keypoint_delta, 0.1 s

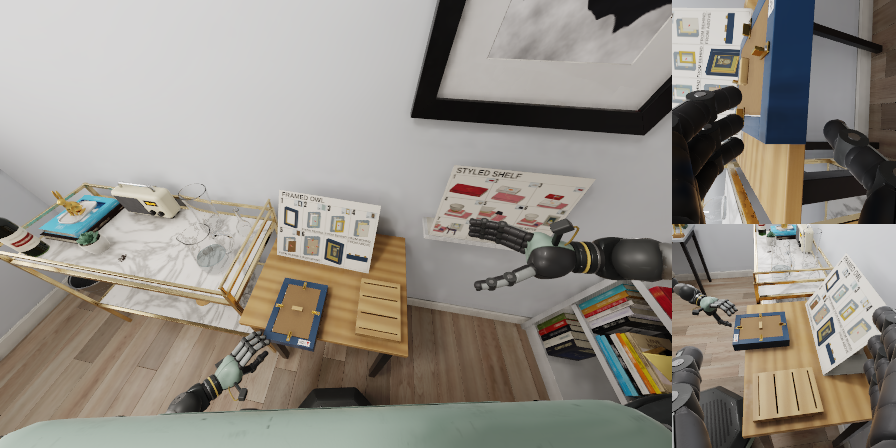R 315 414 278, -90 34 28, 27 -7 96, 126, tips 0 -75 145, 23 74 147, 0 74 147, -23 74 147. L -244 834 188, 65 31 69, -7 93 -35, 63, tips 0 41 145, 23 -40 146, 0 -40 146, -23 -40 146. Base. Camera 843, 0 75 66, 100 0 0

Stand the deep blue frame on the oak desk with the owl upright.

R501500500499500499499500499 L499512500501501502501492502t500500500i500500500m500500500r500500500 B500500500
